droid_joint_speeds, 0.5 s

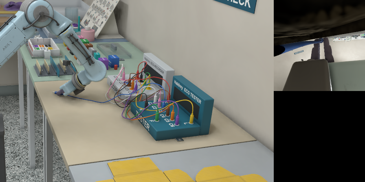R joints 70 42 -11 101 13 100 -7, 270 -393 14, 50 61 -61, -78 63 -1, 11. Torso joints 398. Base. Camera -1291 -114 659, 87 -34 -37, -34 -94 8

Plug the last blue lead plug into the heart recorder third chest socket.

[-0.15, -0.32, -0.10, -0.19, -0.25, -0.02, 0.17, 0.99, 0.000, 0.000, 0.000, 0.000]
